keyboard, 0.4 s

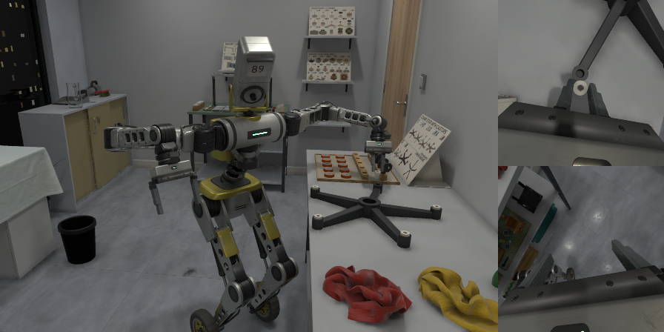R -199 451 1024, 23 93 -29, -79 0 -62, 110. L 569 534 1611, -5 90 -42, -99 0 13, 27. Base. Camera 634, 0 31 95, 100 0 0

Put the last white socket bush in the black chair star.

L> a2 f5 s24 x27
